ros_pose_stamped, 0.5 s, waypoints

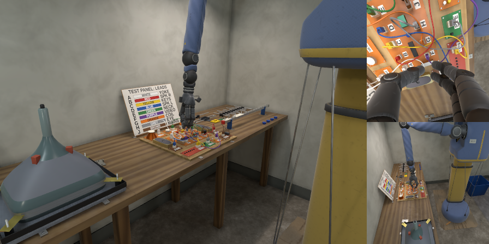R 188 -754 845, 14 2 -99, 23 97 5, 14, tips 0 -19 176, 15 18 178, -15 17 178. Base. Camera 953 210 1232, -59 -75 -29, -79 61 0
pose: {position: {x: 0.1878, y: -0.7541, z: 0.8452}, orientation: {x: 0.117, y: 0.991, z: 0.016, w: 0.067}}
gripper: {position: 0.0139}
thumb: {thumb_x: 0.0000, thumb_y: -0.0188, thumb_z: 0.1764}
index: {index_x: 0.0152, index_y: 0.0179, index_z: 0.1778}
middle: {middle_x: -0.0152, middle_y: 0.0173, middle_z: 0.1780}
base: {forward: 0.0000, left: 0.0000, turn_left: 0.000}

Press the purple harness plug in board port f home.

pose: {position: {x: 0.1879, y: -0.7543, z: 0.8888}, orientation: {x: 0.117, y: 0.991, z: 0.018, w: 0.067}}
gripper: {position: 0.0140}
index: {index_x: 0.0152, index_y: 0.0177, index_z: 0.1776}
middle: {middle_x: -0.0152, middle_y: 0.0175, middle_z: 0.1780}
base: {forward: -0.0002, left: -0.0001, turn_left: 0.000}
